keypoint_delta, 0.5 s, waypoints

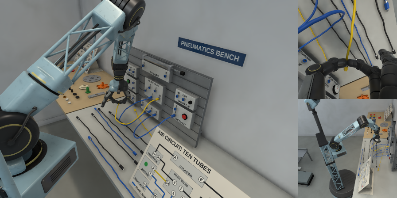R -164 623 1048, -4 100 6, -100 -4 -7, 0, tips 0 -13 159, 30 99 175, 0 8 161, -30 95 176. Base. Camera 769, 3 49 87, 100 -5 0

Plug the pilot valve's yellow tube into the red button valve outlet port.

R583408409511496522503495535t500517488i500495502m500473480 B500500500
